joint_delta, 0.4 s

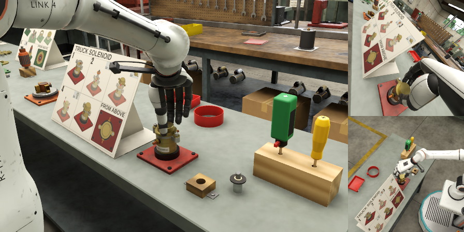R joints -4 -3 116 20 41 -57, 580 126 112, 2 2 -100, 86 52 3, 39, tips 21 37 177, 30 97 178, 5 97 178, -18 91 173, -39 95 155. Torso joints 410. Base. Camera -64 -349 499, 75 51 -42, 55 -84 -4

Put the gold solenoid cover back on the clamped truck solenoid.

R499501501499499501510t500492500i500507500m500507500r500509500l500509500 B500500500
